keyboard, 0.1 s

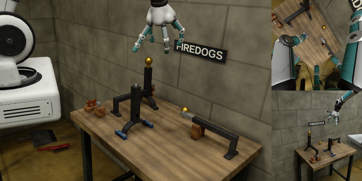R 112 180 916, 19 95 26, 65 8 -75, 102, tips 0 -63 147, 113 -37 129, 33 46 147, -33 46 147, -113 -37 129. Base. Camera 582, 1 38 92, 100 -3 0

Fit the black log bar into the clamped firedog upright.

> d9 f10 s3 k1 q4 x18 thumb 0 3 0 middle -2 -3 0 ring 2 -3 0
